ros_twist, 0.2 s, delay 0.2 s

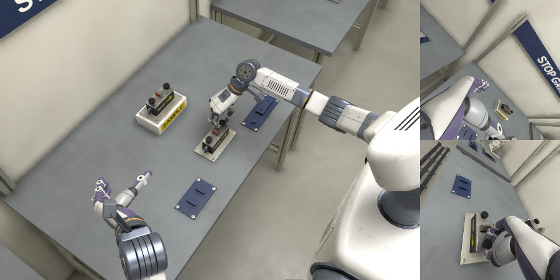R 604 -317 79, 0 -1 -100, 48 88 -1, 18, tips 14 30 124, 24 63 125, 6 63 125, -10 41 66, -21 39 59. L 554 181 442, 40 -88 -25, -79 -47 39, 96, tips 15 12 123, 21 -106 124, 4 -106 125, -13 -107 122, -28 -104 102. Camera 168 422 1175, 32 -48 -82, -84 -55 0

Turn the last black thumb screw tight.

right_twist: {linear: {x: -0.004, y: 0.004, z: -0.002}, angular: {x: 0.02, y: 0.01, z: -1.94}}
right_gripper: {position: 0.001}
right_thumb: {thumb_x: 0.000, thumb_y: 0.005, thumb_z: -0.003}
right_index: {index_x: -0.001, index_y: -0.012, index_z: 0.000}
right_middle: {middle_x: 0.002, middle_y: -0.008, middle_z: -0.002}
right_ring: {ring_x: 0.000, ring_y: 0.000, ring_z: -0.013}
right_little: {little_x: 0.003, little_y: 0.000, little_z: -0.006}
left_twist: {linear: {x: 0.000, y: 0.000, z: 0.000}, angular: {x: 0.00, y: 0.00, z: 0.00}}
left_gripper: {position: 0.096}
left_thumb: {thumb_x: 0.000, thumb_y: 0.000, thumb_z: 0.000}
left_index: {index_x: 0.000, index_y: 0.000, index_z: 0.000}
left_middle: {middle_x: 0.000, middle_y: 0.000, middle_z: 0.000}
left_ring: {ring_x: 0.000, ring_y: 0.000, ring_z: 0.000}
left_little: {little_x: 0.000, little_y: 0.000, little_z: 0.000}
